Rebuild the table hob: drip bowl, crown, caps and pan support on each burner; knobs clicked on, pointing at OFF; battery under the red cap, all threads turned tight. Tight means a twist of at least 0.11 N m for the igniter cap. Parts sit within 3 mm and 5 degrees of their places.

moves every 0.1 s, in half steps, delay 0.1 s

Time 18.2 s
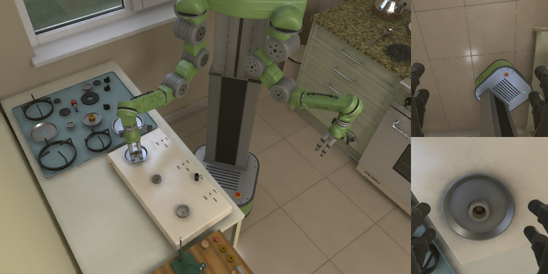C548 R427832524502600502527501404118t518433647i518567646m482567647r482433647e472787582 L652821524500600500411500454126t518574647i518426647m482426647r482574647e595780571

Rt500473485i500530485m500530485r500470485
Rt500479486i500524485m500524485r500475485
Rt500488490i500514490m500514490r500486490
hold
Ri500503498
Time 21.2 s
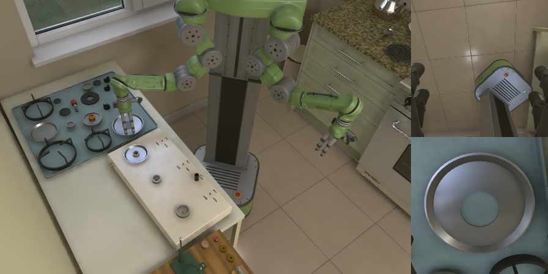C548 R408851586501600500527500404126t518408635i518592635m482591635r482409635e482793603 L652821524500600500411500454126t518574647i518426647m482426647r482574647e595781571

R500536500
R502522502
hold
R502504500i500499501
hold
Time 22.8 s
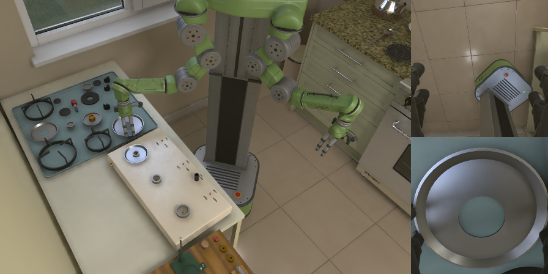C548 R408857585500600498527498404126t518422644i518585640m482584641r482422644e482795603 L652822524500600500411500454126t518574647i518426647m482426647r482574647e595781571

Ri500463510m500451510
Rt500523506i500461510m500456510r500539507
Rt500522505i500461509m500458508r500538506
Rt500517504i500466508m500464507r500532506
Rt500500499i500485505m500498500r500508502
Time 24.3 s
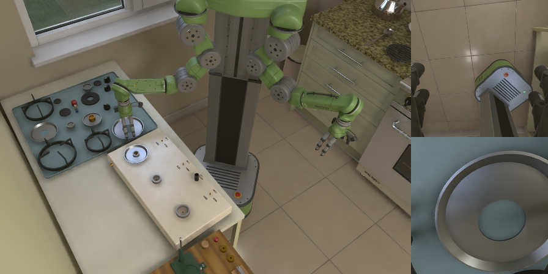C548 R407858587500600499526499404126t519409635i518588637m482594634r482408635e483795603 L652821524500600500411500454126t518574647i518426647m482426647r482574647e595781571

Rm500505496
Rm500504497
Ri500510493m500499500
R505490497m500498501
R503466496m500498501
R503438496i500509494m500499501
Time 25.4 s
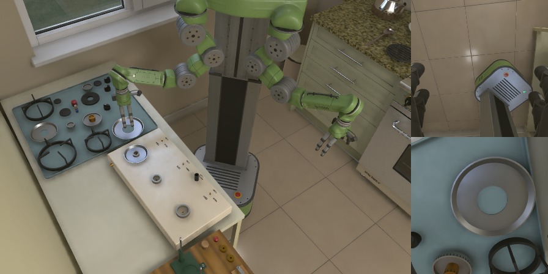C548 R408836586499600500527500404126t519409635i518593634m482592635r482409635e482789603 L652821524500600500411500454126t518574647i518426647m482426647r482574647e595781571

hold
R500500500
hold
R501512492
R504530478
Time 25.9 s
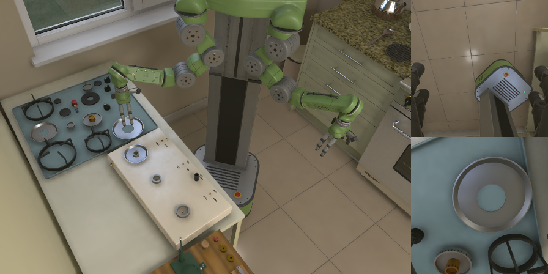C548 R408834586500600500527500404126t519409635i518592635m482592635r482408635e481788603 L652821524500600500411500454126t518574647i518426647m482426647r482574647e595781571

R505552470e504514499 Le500502500
R503570474
R503576484
R501570494
R502556500
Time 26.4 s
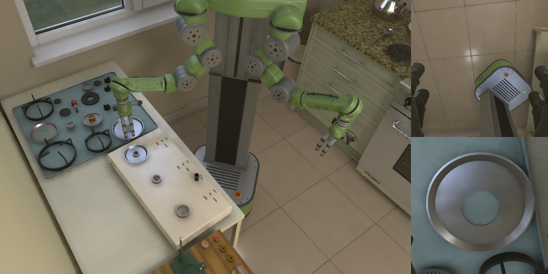C548 R409851580501600500527500404126t519409635i518592635m482592635r482408635e482792602 L652821524500600500411500454126t518574647i518426647m482426647r482574647e595781571

R500540502
R500524502
R500510502
R502506502m500498501
Rm500497502
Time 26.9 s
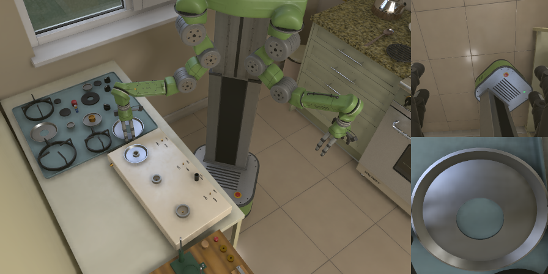C548 R409858580500600499527499404126t519409635i518592635m482594634r482408635e482795602 L652821524500600500411500454126t518574647i518426647m482426647r482574647e595781571

hold
Rt500505504i500493505m500494505r500506504
Rt500511508i500488508m500488508r500511508
Rt500511508i500487508r500512508
Rt500511507i500494503m500490506r500511507
Rt500499499i500501499m500490507r500501500
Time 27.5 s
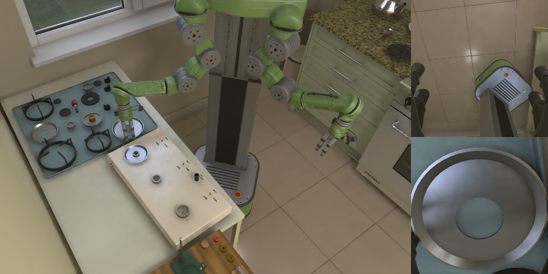C548 R409857580500600498527498404126t519416641i518586640m482591636r482416641e482795603 L652821524500600500411500454126t518574647i518426647m482426647r482574647e595781571

Rm500485510
Rm500484510r500499499
Rt500510505i500486507m500493503r500515507
Rt500521508i500471510m500480508r500532510
Rt500529509i500458511m500466511r500545510
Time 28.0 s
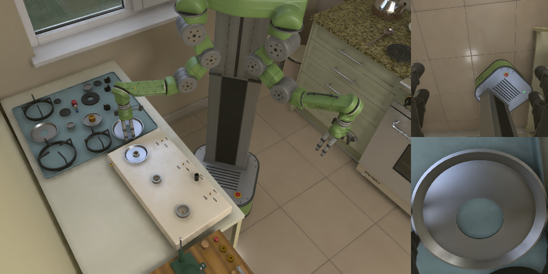C548 R408857580500600497527498404126t519417641i518585640m482591638r482417641e482795603 L652821524500600500411500454126t518574647i518426647m482426647r482574647e595781571

Ri500456510m500466511
Ri500454511m500470510
Rt500523506i500455511
Ri500457511
hold
R504502501
R504482501i500456511
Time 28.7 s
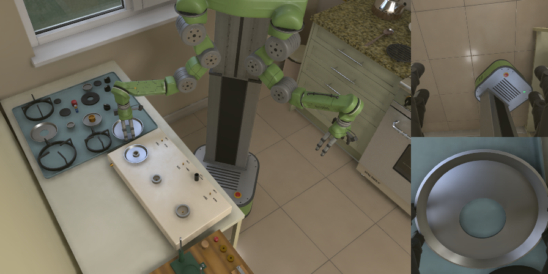C548 R408857580500600498527498404126t519422644i518585640m482586639r482422644e482795603 L652822524500600500411500454126t518574647i518426647m482426647r482574647e595781571

R502452500i500454511r500539508
R505428497t500526505i500453508m500467506r500546503
R507408485t500483497i500524496m500514498r500478495
R516410468i500534495m500520497r500466492
R511442475r500466493
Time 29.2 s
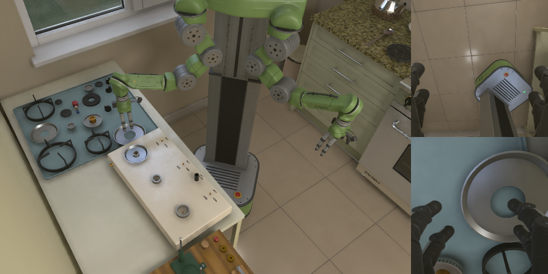C548 R409840578500600499527500404101t519438650i518555652m482561649r482445651e482791602 L652821524500600500411500454126t518574647i518426647m482426647r482574647e595781571

R504478491r500490497
Rt500498499
hold
hold
R501498496500516498500i500501499m500502499r500500499
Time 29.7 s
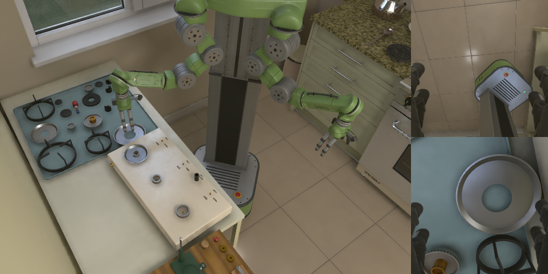C548 R410835576500600500527500404126t519424646i518575646m482575646r482424646e481788602 L652821524500600500411500454126t518574647i518426647m482426647r482574647e595781571

R501496492498532498500t500494497i500507496m500507496r500494496
R502498490498538498500t500489492i500512492m500512492r500488492
R501498492499536496500t500486490i500515490m500515490r500485490
R501498492499536496500
R501500494497538495500
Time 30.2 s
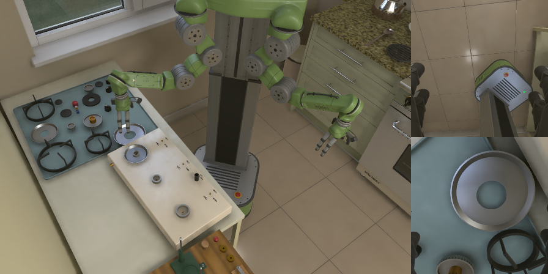C548 R410835574502600499499499400126t519412637i518588638m482587638r482413638e479789601 L652821524500600500411500454126t518574647i518426647m482426647r482574647e595781571

R501500492496538497500
R501498492496538497500
R503498492496536497500
R501498492496536497500
R501500492496538497500
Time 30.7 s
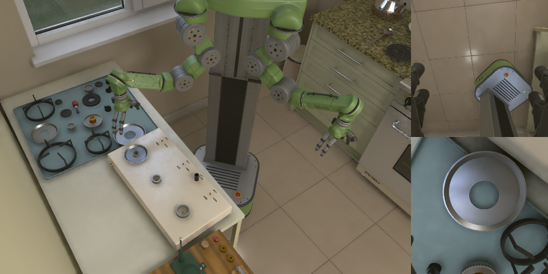C548 R411835571504600495464497407126t519409635i518592635m482591635r482409635e478791601 L652821524500600500411500454126t518574647i518426647m482426647r482574647e595781571

R501500492496536497500
R501500496498522498500
hold
hold
hold
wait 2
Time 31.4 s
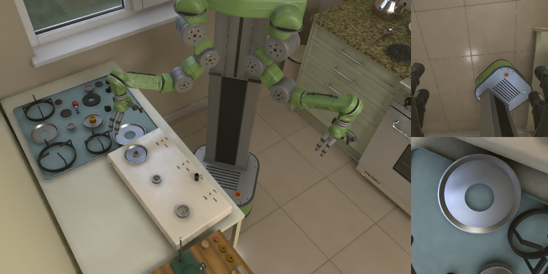C548 R411835570505600493446496416126t519409635i518592635m482591635r482409635e478793600 L652821524500600500411500454126t518574647i518426647m482426647r482574647e595781571

R502498500
hold
R502500500
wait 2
R503532494
R506566489
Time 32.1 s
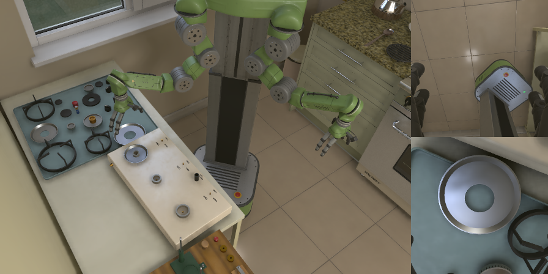C548 R411835569504600492446496416126t519409635i518592635m482591635r482409635e478793600 L652821524500600500411500454126t518574647i518426647m482426647r482574647e595781571

R506584491
R502582498
R502566502
R500546502
R500524500500500502500
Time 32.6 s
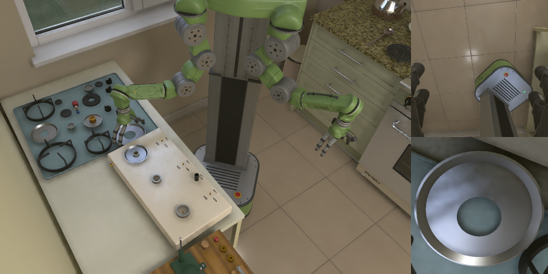C548 R412855568505600493446497416126t519409635i518592635m482591635r482409635e480800601 L652821524500600500411500454126t518574647i518426647m482426647r482574647e595781571

hold
hold
hold
Rt500505504i500493505m500494504r500506504
Rt500511508i500487509m500489508r500511508
Rt500511508i500487509m500488508r500512508
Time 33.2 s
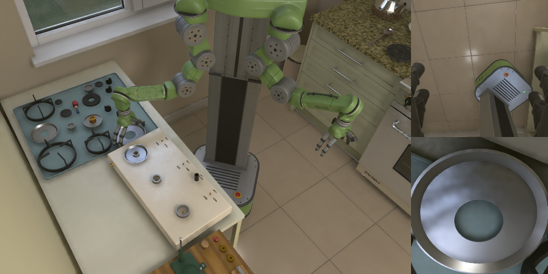C548 R412857567504600493446496416126t519410636i518591636m482591636r482410636e481801601 L652821524500600500411500454126t518574647i518426647m482426647r482574647e595781571

Rt500511507i500489507m500488507r500512507
Rt499504501i500491504m500493503r500507503
R502502502t499513504i500475508m500478508r500521507
Rt499523507i500459510m500462510r500537510
Rt500525508i500457510m500459510r500541510
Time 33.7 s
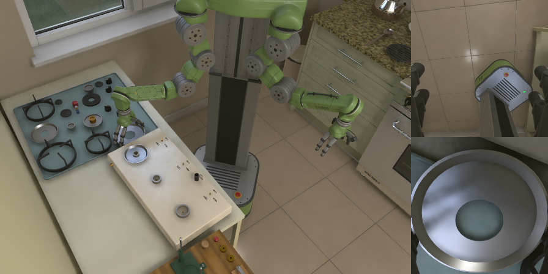C548 R412857567504600493446496416126t519416641i518584641m482584640r482416640e481801601 L652821524500600500411500454126t518574647i518426647m482426647r482574647e595781571

hold
Rt499525508i500459509
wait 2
R500482502
R500458502
R500428502500498500500
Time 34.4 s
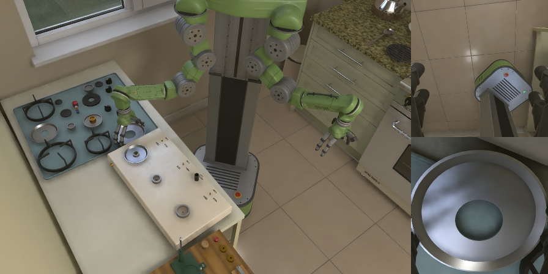C548 R412854568504600493446496416126t520418641i518582642m482583641r482417641e481801601 L652821524500600500411500454126t518574647i518426647m482426647r482574647e595781571

R502410498502494500500
R510404477502492500500
R521412453500490500500
R531430428500488500500
R538448411502488500500
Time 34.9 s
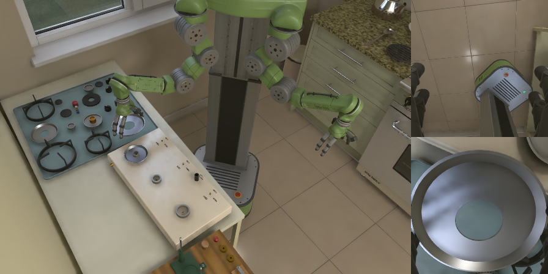C548 R415832561503600493452496412126t520418641i518582642m482583641r482417641e478794599 L652821524500600500411500454126t518574647i518426647m482426647r482574647e595781571

R542458404502488498500
R544458404500488500500
R545458407500488500500
R549458409500486500500t498525508i501460509m501462509r501541510
R553458412498486500500
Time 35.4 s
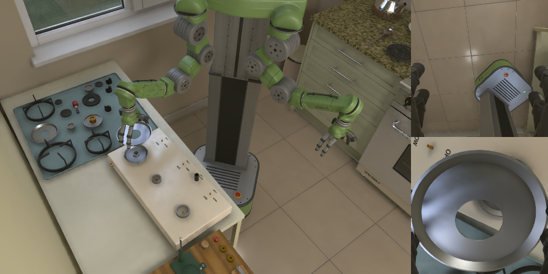C548 R427821536504600496462498408126t520418641i518582642m482583641r482417641e475787591 L652821524500600500411500454126t518574647i518426647m482426647r482574647e595781571

R557458413498486500500
R558458415500486502500
R558458415500486502500
R558458415500486500500
R556458415498486500500
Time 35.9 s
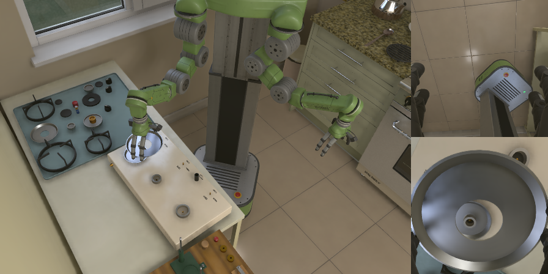C548 R442810512503600498474499403126t520417641i518582642m482583641r482417641e474777578 L652821524500600500411500454126t518574647i518426647m482426647r482574647e595781571

R556458415498486502500
R558458415498486502500
R558458415500486500500t497525508i501460509m501462510r501541510
R557456413500486500500i501460509m501462510r501541510
R556456415498488502500i501460509m501462510r501541510
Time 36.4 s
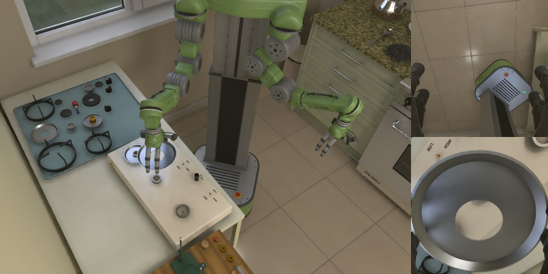C548 R458799488502600499487500401126t519417641i518582642m482583641r482417641e475766560 L652821524500600500411500454126t518574647i518426647m482426647r482574647e595781571

R556458415498488502500i501460509m501462510r501541510
R556458415498488502500i501460509m501462510r501541510
R556458415498488500500i501460509m501462510r501541510
R556458415498488500500i501460509m501462510r501541510
R554458416498488502500i501460509m501462510r501541510
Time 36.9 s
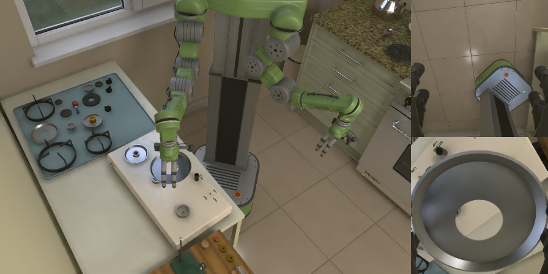C548 R474788465501600500498500400126t519417641i518582642m482583641r482417641e480754539 L652822524500600500411500454126t518574647i518426647m482426647r482574647e595781571

R548462425496490501500i501460509m501462510r501541510
R538468438496492501500i501460509m501462510r501541510
R521480465i501460509m501462510r501541510
Ri502460509m501462510r501541510
Ri502461509m501462510r501541510
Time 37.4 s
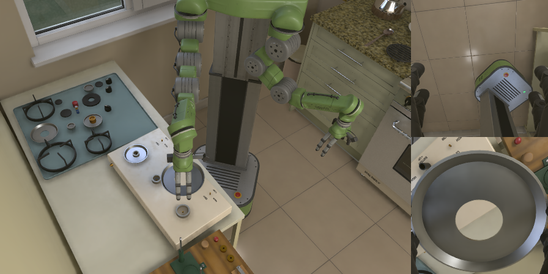C548 R484781449499600500505500400126t519417641i518582642m482583641r482417641e486740524 L652822524500600500411500454126t518574647i518426647m482426647r482574647e595781571

Ri502461509m502462510r502541510
Ri502461509m502462510r502541510
Ri502461509m502462510r502541510
R497498504i502461509m502462510r502541510
R497496506i502461509m502462510r502541510
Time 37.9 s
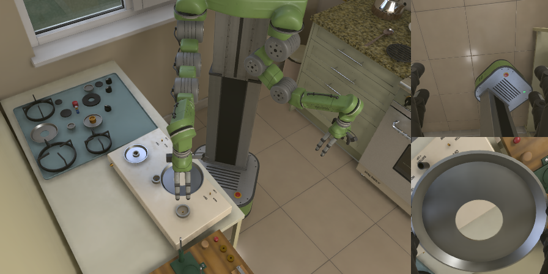C548 R484781449500600499505499400126t519417641i518582642m482583641r482417641e486741524 L652822524500600500411500454126t518574647i518426647m482426647r482574647e595781571

Ri502461509m502462510r502541510
R497498506i502461509m502462510r502541510
Ri502461509m502462510r502541510
Ri502461509m502462510r502541510
R499500504i502461509m502462510r502541510 L500500502
R499508504i502461509m502462510r502541510e498508498 L500508502e500510498
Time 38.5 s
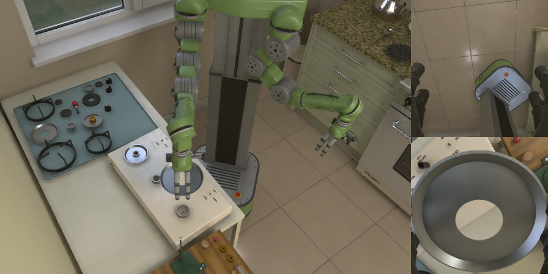C548 R483781449500600499505499400126t519417641i518582642m482583641r482417641e486741524 L652822524500600500411500454126t518574647i518426647m482426647r482574647e595781571

R499518504i502461509m502462510r502541510e498520498 L498520502e500522500
R499530504i502461509m502462510r502541510e498530498 L497530504e500532500
R497538504i502461509m502462510r502541510e498538500 L497538504e500540500
R497548506i502461509m502462510r502541510e498546500 L500548502e500546500
R499552504i502461509m502462509r502541510e498550500 L500554502e500550500
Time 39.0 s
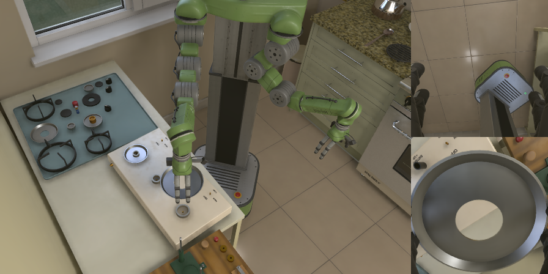C548 R484788449500600499505499400126t519417641i518582642m482583641r482417641e486748524 L652828524500600500411500454126t518574647i518426647m482426647r482574647e595787571

R499550504i502461509m502462509r502541510e500548498 L500550502e500550500
R499544504i502461509m502462510r502542510e498544498 L499544504e500546498
R499540504i502461509m502462510r502542510e498542498 L498540502e500544498
R499542504i502461509m502462510r502542510e498544498 L497544504e500546500
R497544506i502461509m502462510r502542510e498544498 L497544504e500546500
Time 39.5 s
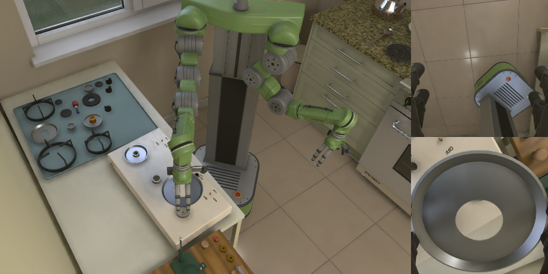C548 R484801449500600499505499400126t519417641i518582642m482583641r482417641e486761524 L652842524500600500411500454126t518574647i518426647m482426647r482574647e595800571

R497540504i502461509m502462510r502542510e498540500 L500540502e500542498
R499538504i502461509m502462510r502542510e498540498 L500538502e502542498
R499540504i502461509m502462510r502542510e500542498 L500540502e500544498
R499542504i502461509m502462510r502542510e498542498 L500542502e500544498
R499540504i502461509m502462510r502542510e498540498 L500540502e500542498
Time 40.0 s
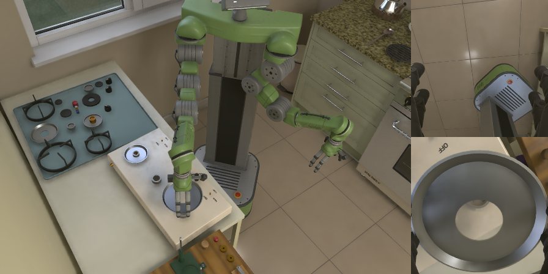C548 R484813449500600499505499400126t519417641i518582642m482583641r482417641e486772524 L652853524500600500411500454126t518574647i518426647m482426647r482574647e595812571

R499540504i502461509m502462510r502542510e498540500 L498540502e500542500
R497538504i502461509m502462510r502542510e498540500 L498538502e500540500
R497536504i502461509m502462510r502542510e498538498 L500538502e500540500
R497536504i502461509m502462510r502542510e498538498 L499538504e500540500
R499538504t497526508i502461509m502462510r502542510e500538500 L499538504e500540500
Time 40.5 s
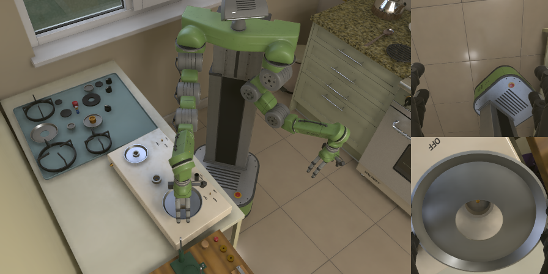C548 R483824449500600499505499400126t519417641i518582642m482583641r482417641e486783524 L652864524500600500411500454126t518574647i518426647m482426647r482574647e595823571

R499534504i502461509m502462510r502542510e500536500 L498534502e500538498
R499528504i502461509m502462510r502542510e498530498 L498528502e502534498
R499516504i502461509m502462510r502542510e499522496 L500518502e503524496
R499506504i502461509m502462510r502542510e498510498 Le503512496
Rt498526508i502461509m502462510r502542510
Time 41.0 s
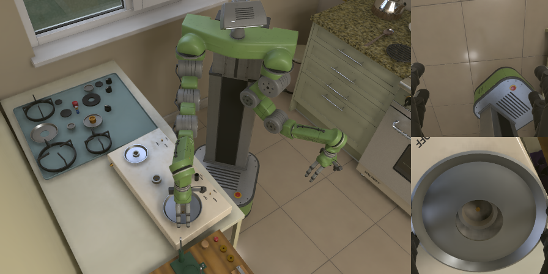C548 R484833449500600499505499400126t519417641i518582642m482583641r482417641e486792524 L652873524500600500411500454126t518574647i518426647m482426647r482574647e595832571

Ri502461509m502462510r502542510
Ri502461509m502462510r502542510
Ri502461509m502462510r502542510
R499502504i502461509m502462510r502542510
R499516506i502461509m502462510r502542510
R499530506i502461509m502462510r502542510
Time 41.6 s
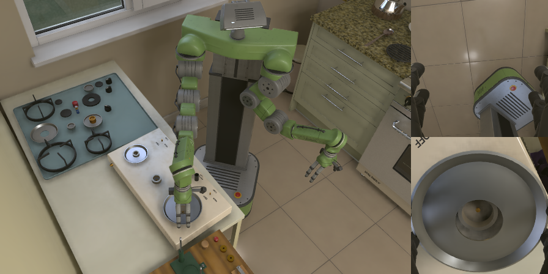C548 R484833449500600499505499400126t519418641i518582642m482583641r482417641e486793524 L652873524500600500411500454126t518574647i518426647m482426647r482574647e595833571

R499528506i502461509m502462510r502542510
R499518504i502462509m502462510r502542510
R499516504i502462509m502462510r502542510
R499518504i502462509m502462510r502542510
R499516504i502461509m502462510r502542510
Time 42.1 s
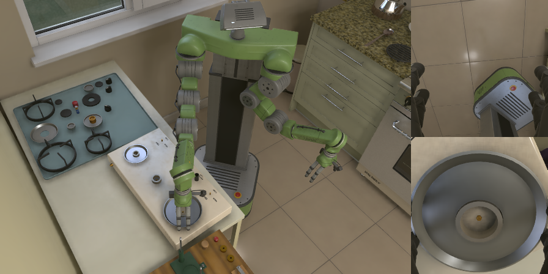C548 R484840450500600499505499400126t519418641i518582642m482583641r482417641e486798525 L652873524500600500411500454126t518574647i518426647m482426647r482574647e595833571

R499512504i502461509m502462510r502542510
R497506504i502462509m502462510r502542510
Ri502462509m502462510r502542510
Ri502462509m502462510r502542510
Ri502462509m502462510r502542510
Rt498519507i501471509m501472509r501531510
Rt499506503i500491504m500491504r500510505
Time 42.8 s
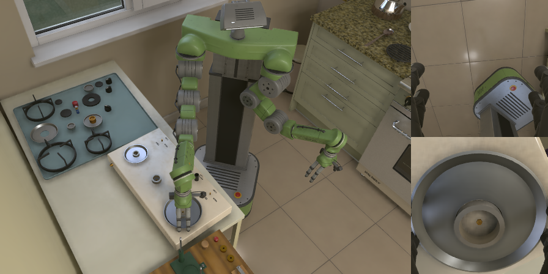C548 R484842450500600499505499400126t519418641i518582642m482583641r482417641e486799525 L652873524500600500411500454126t518574647i518426647m482426647r482574647e595833571

Rt500499500i500501500m500501500r500499500
Rt500499499i500501499m500501499r500499499
R499502504t500499499i500501499m500501499r500499499
Rt500498498i500501498m500501498r500499498
Rt500494495i500506496m500505496r500495496
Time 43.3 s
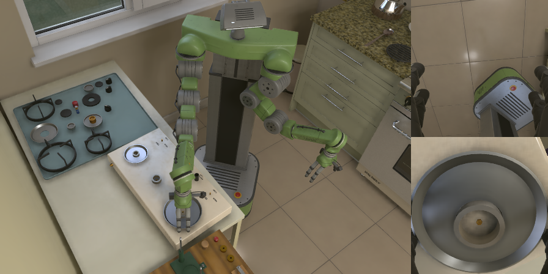C548 R484842450500600499505499400126t519415640i518585640m482586639r482414639e486799525 L652873524500600500411500454126t518574647i518426647m482426647r482574647e595833571

Rt499492494i500508494m500508494r500492494
Ri500506496m500506497r500493496
Rt499498499m500502499r500498499
R499496504t500501501r500501501
R499482504
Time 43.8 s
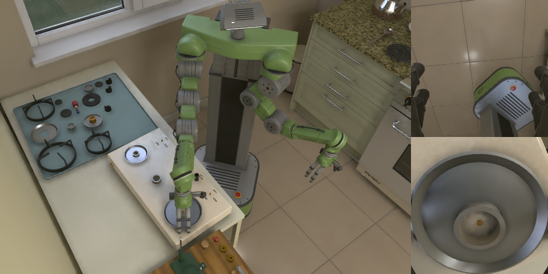C548 R484842450500600499505499400126t518407634i518592635m482593634r482407634e486800525 L652873524500600500411500454126t518574647i518426647m482426647r482574647e595833571

R498468502
R498458502
R499458504
R499470504
hold
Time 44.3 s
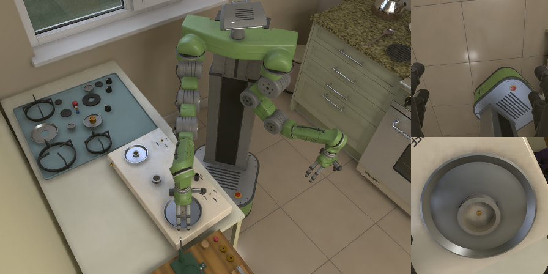C548 R484835450500600499505499400126t518409635i518592635m482592635r482408635e486795524 L652873524500600500411500454126t518574647i518426647m482426647r482574647e595833571

R497498504
hold
R493498507t500502502i500497502m500498502r500502501
R469490527t500508506i500491506m500492506r500507505
R442482548t500512508i500488508m500488508r500513508
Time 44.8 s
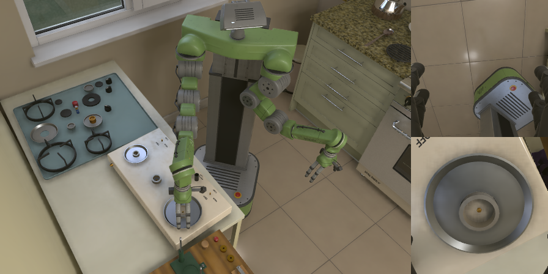C548 R483833450500600499505499400126t518409635i518591635m482591635r482408635e486794524 L652873524500600500411500454126t518574647i518426647m482426647r482574647e595833571

R419484563t500512508i500489508m500487508r500512508
R410492571502500500500t500510506i500490507m500488507r500511507
R405498574t500508504i500489505m500489505r500510505
R407500575t500507502i500486503m500490503r500511503
R407500575t500506501i500487501m500489501r500511502
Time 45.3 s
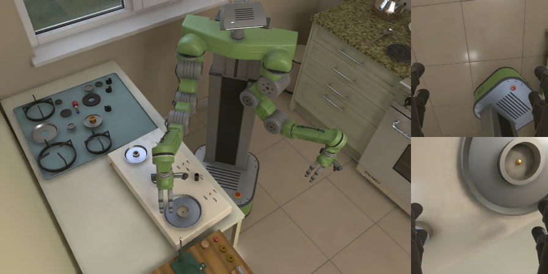C548 R463831465500600498505498400126t518425646i518576646m482575646r482424645e476797536 L652873524500600500411500454126t518574647i518426647m482426647r482574647e595833571

R407500575t500505500i500489500m500488500r500512500
R406500572t500505500i500497500r500510500
R406500572t500507499i500497499m500497499r500504499
R407498573t500505500i500497500m500498500r500502500
R407498573t500508502i500482501m500483501r500516501
